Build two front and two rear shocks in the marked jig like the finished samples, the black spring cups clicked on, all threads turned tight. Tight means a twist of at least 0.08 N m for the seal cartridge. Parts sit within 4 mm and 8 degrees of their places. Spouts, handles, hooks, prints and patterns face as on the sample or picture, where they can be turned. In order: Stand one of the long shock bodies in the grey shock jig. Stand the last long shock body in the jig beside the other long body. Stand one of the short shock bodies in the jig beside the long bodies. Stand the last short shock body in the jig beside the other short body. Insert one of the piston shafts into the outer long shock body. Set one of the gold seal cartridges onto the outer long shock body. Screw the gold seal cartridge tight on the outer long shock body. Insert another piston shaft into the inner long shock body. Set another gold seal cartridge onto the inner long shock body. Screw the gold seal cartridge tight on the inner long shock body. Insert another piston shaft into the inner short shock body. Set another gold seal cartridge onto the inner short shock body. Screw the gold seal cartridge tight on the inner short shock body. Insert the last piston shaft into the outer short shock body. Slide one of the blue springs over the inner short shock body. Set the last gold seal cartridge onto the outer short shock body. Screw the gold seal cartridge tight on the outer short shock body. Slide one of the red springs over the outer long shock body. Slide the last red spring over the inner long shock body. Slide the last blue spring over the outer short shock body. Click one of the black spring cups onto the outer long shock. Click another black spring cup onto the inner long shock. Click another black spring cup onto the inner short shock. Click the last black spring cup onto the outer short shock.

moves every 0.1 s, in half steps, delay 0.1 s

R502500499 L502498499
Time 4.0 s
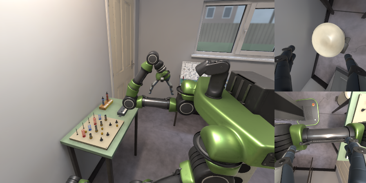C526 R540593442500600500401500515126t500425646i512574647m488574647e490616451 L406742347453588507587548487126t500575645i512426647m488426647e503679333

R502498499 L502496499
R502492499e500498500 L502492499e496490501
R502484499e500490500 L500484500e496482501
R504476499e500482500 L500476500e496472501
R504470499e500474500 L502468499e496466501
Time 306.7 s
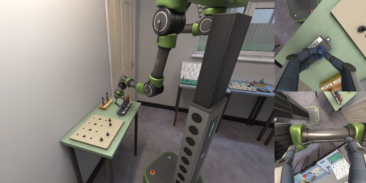C526 R599475527500600500437500578126t500425646i512574647m488574647e568497568 L464655499510600502410510458018t500518645i512483647m488481646e527584437

L495418491
L474434460500506500500
L450470425499512498500t500496500i500505500m500504500
L432508401501518498500t500495500
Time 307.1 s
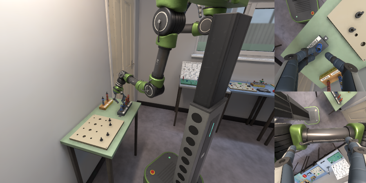C526 R599475527500600500437500578126t500425646i512574647m488574647e568497568 L463644497509600503409510459025t500521645i512480647m488479646e528584435

L426532394502518499500m500505500
L429550397502518501500t500498499i500502499m500502499
L436562408501518502500t500495498i500505498m500504499
L450568427501516502500t500499500i500501500m500501500
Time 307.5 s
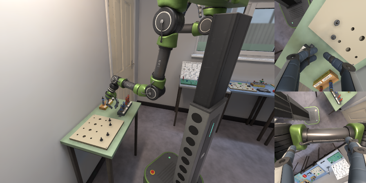C526 R599475527500600500437500578126t500425646i512574647m488574647e568497568 L449649478511599503405511470015t500516645i512485646m488484646e529585430

L466566447501514502500
L481554468t500502501i500498501
L491538484501506502500
L498520494
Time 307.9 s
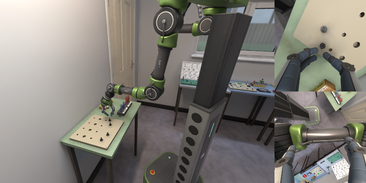C526 R599475527500600500437500578126t500425646i512574647m488574647e568497568 L443659469511599502403511477013t500515645i512486647m488485646e528585429

hold
hold
hold
hold
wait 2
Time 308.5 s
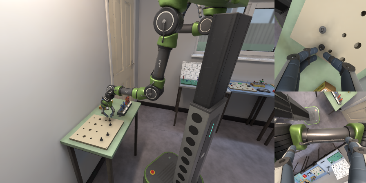C526 R599475527500600500437500578126t500425646i512574647m488574647e568497568 L443662469511599502403511478014t500516645i512485647m488485646e527585429

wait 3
L501500498
L499510498
L498522499
L498530501502500499500
L500534500
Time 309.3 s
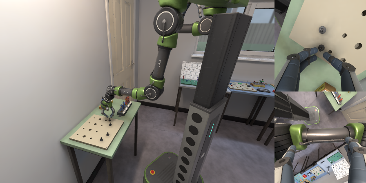C526 R599475527500600500437500578126t500425646i512574647m488574647e568497568 L443664469511599502403511478014t500516645i512485647m488485646e527585429

L502526499
L501516498t500497500i500503500m500502500
Lt500496500i500505500m500504500
Lt500496500i500505500
